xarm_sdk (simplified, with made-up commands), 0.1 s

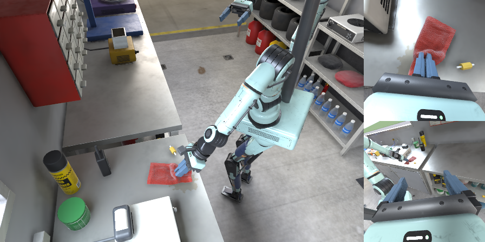R 273 -63 347, 16 92 -36, 97 -21 -9, 94. L 130 627 35, 42 40 -82, 69 -72 0, 7. Camera -149 1052 844, 37 -59 -72, -85 -53 0
right.set_servo_cartesian([272.6, -62.8, 346.9, -166.2, -68.4, 65.0])
right.set_gripper_position(850)
left.set_servo_cartesian([130.3, 626.7, 35.5, -180.0, -35.3, 43.8])
left.set_gripper_position(62)

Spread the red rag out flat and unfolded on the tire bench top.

right.set_servo_cartesian([273.3, -63.0, 346.9, -166.1, -68.4, 65.0])
left.set_servo_cartesian([157.5, 642.8, 96.6, -180.0, -35.4, 39.6])
left.set_gripper_position(57)
